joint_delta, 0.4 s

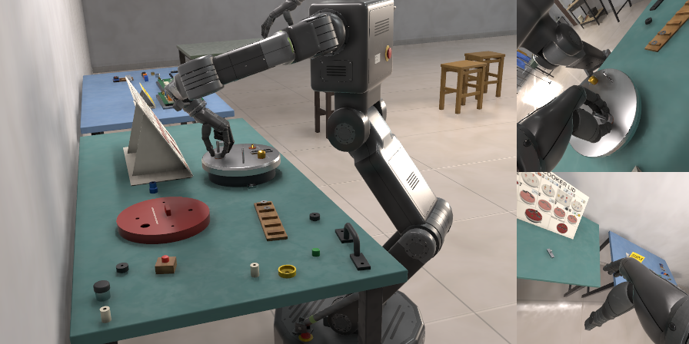R joints 73 83 -47 119 91 -78 16, 394 -346 358, 0 0 -100, 94 34 0, 96, tips 15 -12 123, 21 106 124, 4 106 125, -13 107 122, -28 104 102. L joints 71 51 -91 96 110 -91 -116, 332 242 83, 0 0 -100, 93 36 0, 15, tips 15 -31 124, 24 -62 126, 5 -61 125, -9 -40 58, -21 -40 53. Torso joints 351. Base. Camera -567 1634 609, 45 -82 -34, -88 -46 -5

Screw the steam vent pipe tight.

R501500500500500499500500t500500500i500500500m500500500r500500500l500500500 L520480477500488472447485t503467485i497519493m500514493r499499499l500499498 B500500500
